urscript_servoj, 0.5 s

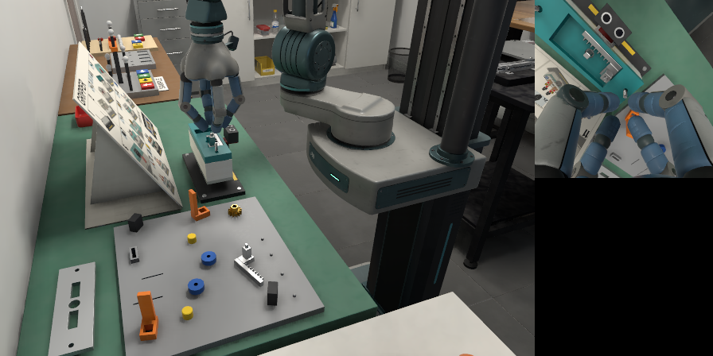R joints 58 -84 -7 121 0 65 -64, 402 -18 1020, 1 1 -100, 0 100 1, 21, tips 0 -20 157, 20 0 157, 0 20 157, -20 0 158. Torso joints 590. Base. Camera 574 739 1359, -30 -80 -53, -93 36 -1
servoj([1.0204, -1.4670, -0.1218, 2.1163, -0.0058, 1.1308, -1.1207])
rq_move(222)
set_thumb([0.000, -0.020, 0.157])
set_index([0.020, 0.000, 0.157])
set_middle([0.000, 0.020, 0.157])
set_ring([-0.020, 0.000, 0.158])
set_torso([0.590])
set_base([0.000, 0.000, 0.0000])

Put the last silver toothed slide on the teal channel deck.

servoj([0.7322, -1.5036, 0.0153, 1.9689, -0.0032, 1.1528, -1.0079])
rq_move(219)
set_thumb([0.000, -0.021, 0.157])
set_index([0.021, 0.000, 0.157])
set_middle([0.000, 0.021, 0.157])
set_ring([-0.021, 0.000, 0.158])
set_base([0.000, 0.000, 0.0002])
